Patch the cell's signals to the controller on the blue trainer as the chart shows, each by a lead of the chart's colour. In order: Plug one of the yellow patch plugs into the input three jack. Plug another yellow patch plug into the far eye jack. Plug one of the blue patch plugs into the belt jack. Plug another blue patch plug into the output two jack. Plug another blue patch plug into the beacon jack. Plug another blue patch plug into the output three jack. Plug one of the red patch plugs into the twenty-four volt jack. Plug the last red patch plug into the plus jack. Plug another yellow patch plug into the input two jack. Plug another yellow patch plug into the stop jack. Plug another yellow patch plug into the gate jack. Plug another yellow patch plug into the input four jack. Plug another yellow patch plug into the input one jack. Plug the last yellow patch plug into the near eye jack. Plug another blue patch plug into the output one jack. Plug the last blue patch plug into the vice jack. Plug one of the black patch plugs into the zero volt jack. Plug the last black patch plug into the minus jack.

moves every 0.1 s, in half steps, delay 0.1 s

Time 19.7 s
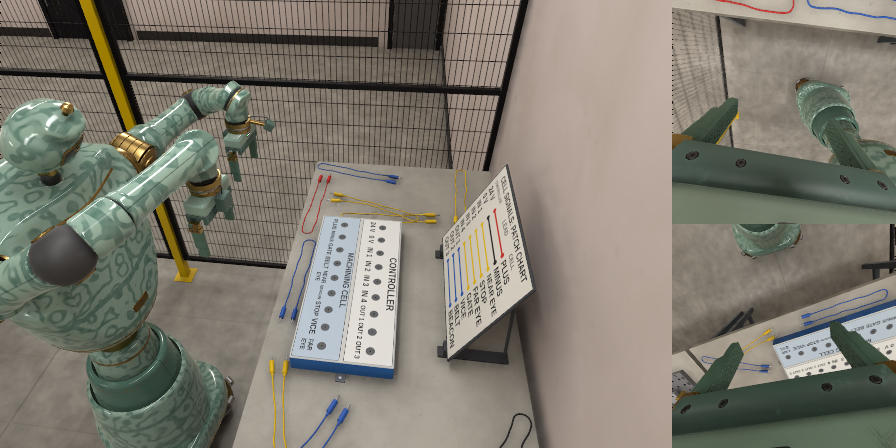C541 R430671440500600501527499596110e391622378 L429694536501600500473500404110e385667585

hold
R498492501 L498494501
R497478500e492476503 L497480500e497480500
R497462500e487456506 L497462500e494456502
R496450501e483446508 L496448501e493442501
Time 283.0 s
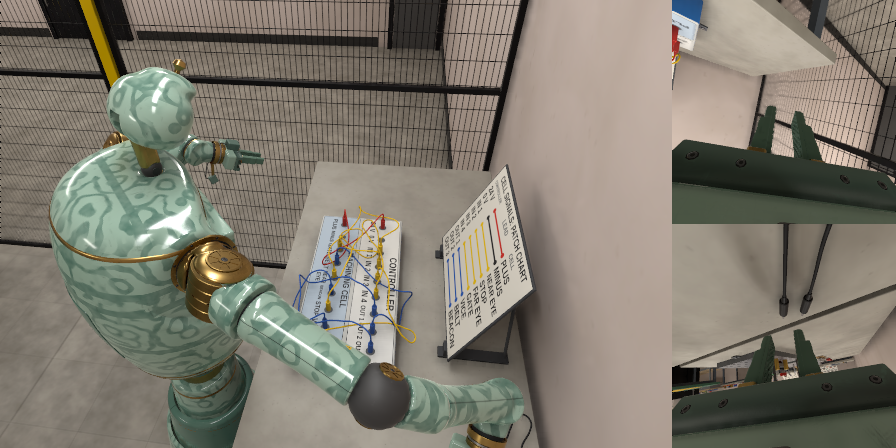C541 R550740321468571437589499454025e510659339 L433706567582541540456499590022e323693516

hold
hold
hold
hold
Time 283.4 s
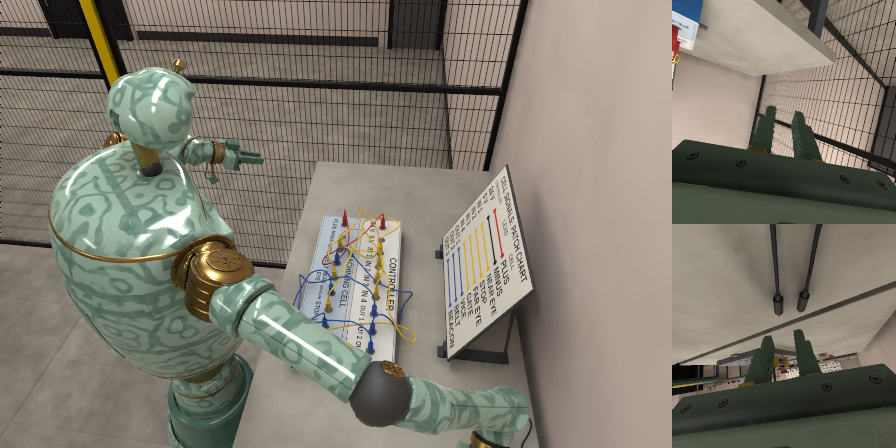C541 R550740319467570437588499453025e510660340 L433706567582541540456499590022e324693516

R502500499
hold
hold
hold
R501514502
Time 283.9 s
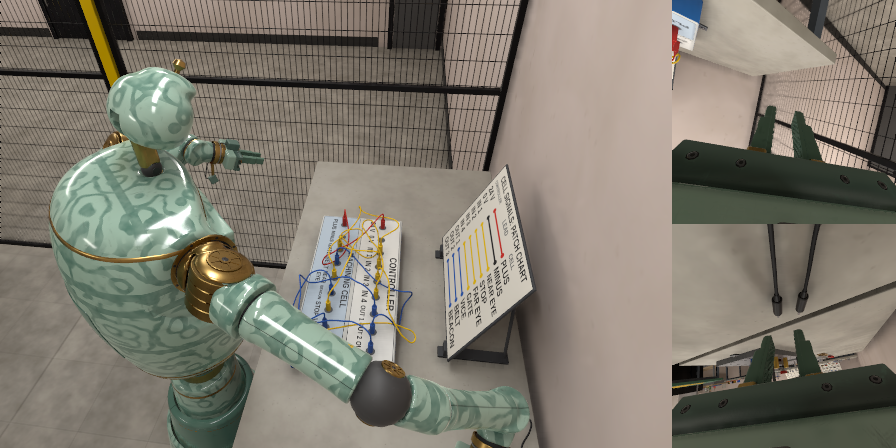C541 R550740319467570437588499453025e510660340 L433706567582541540456499590022e324693516

R502528503
R502536503
R501536504
R500530503
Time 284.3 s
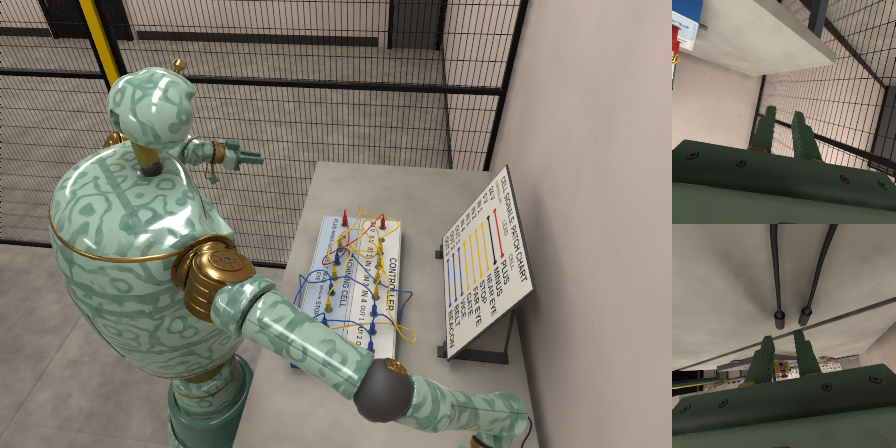C541 R550747320466570437588500453025e512665345 L433706567582541540456499590022e324693516

R501522502
R502516499
R500512500
R500506500
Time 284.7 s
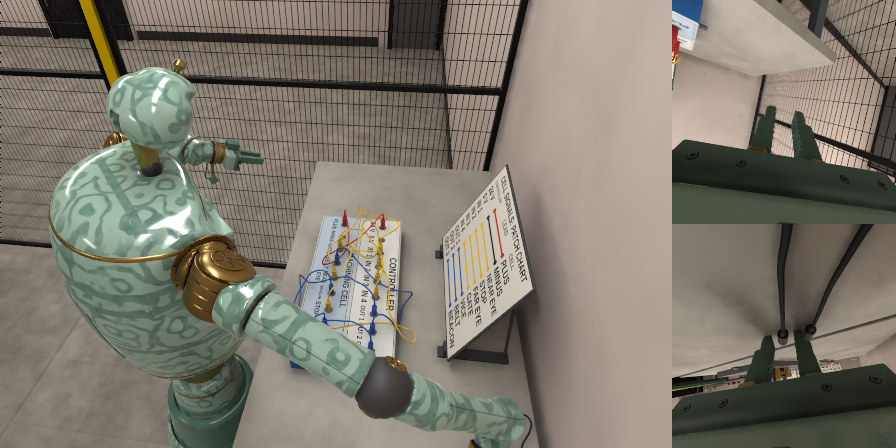C541 R550751320466570437588500453025e512668347 L433706567582541540456499590022e324693516

hold
hold
R500504500501500502475
hold
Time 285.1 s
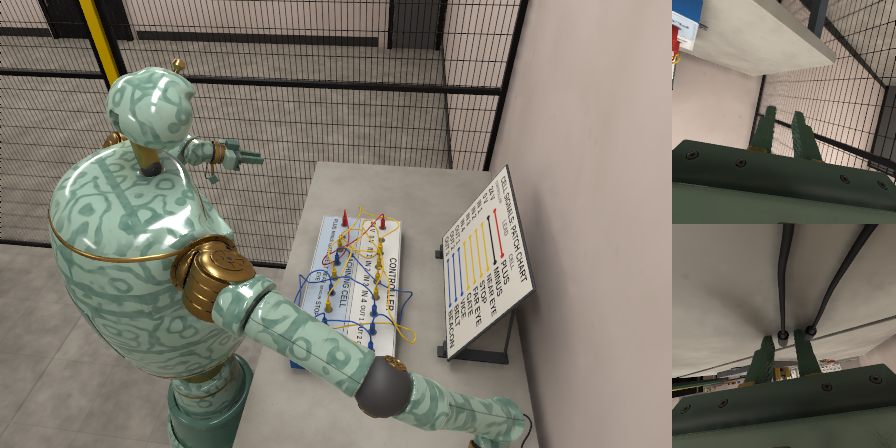C541 R550751320466570437588500453021e512668347 L433706568582541540456499590022e324693516

hold
hold
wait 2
R499482511
R494464528503498500500
